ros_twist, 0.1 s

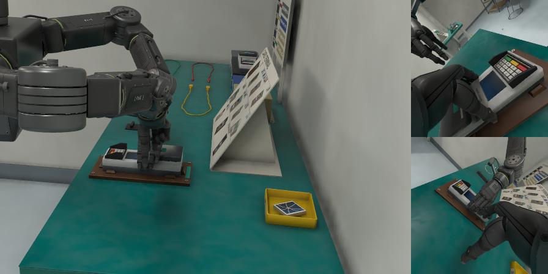R 397 -103 115, 3 0 -100, 14 99 0, 81, tips 13 -10 103, 20 87 105, 5 89 106, -8 34 56, -18 33 50. L 391 48 38, -1 -4 -100, 17 98 -4, 74, tips 14 6 105, 18 -82 106, 3 -79 107, -10 -79 104, -24 -88 85. Base. Camera 382 -1179 568, 12 93 -35, 99 -10 8

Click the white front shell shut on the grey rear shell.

right_twist: {linear: {x: 0.000, y: 0.000, z: 0.000}, angular: {x: 0.00, y: 0.00, z: 0.00}}
right_gripper: {position: 0.081}
right_thumb: {thumb_x: 0.000, thumb_y: 0.000, thumb_z: 0.000}
right_index: {index_x: 0.000, index_y: 0.000, index_z: 0.000}
right_middle: {middle_x: 0.000, middle_y: 0.000, middle_z: 0.000}
right_ring: {ring_x: 0.000, ring_y: 0.000, ring_z: 0.000}
right_little: {little_x: 0.000, little_y: 0.000, little_z: 0.000}
left_twist: {linear: {x: 0.001, y: 0.000, z: 0.036}, angular: {x: 0.00, y: 0.00, z: 0.00}}
left_gripper: {position: 0.058}
left_thumb: {thumb_x: 0.000, thumb_y: 0.000, thumb_z: 0.000}
left_index: {index_x: 0.000, index_y: 0.000, index_z: 0.000}
left_middle: {middle_x: 0.000, middle_y: 0.000, middle_z: 0.000}
left_ring: {ring_x: 0.000, ring_y: 0.000, ring_z: 0.000}
left_little: {little_x: 0.000, little_y: 0.000, little_z: 0.000}
cmd_vel: {linear: {x: 0.000, y: 0.000}, angular: {z: 0.00}}
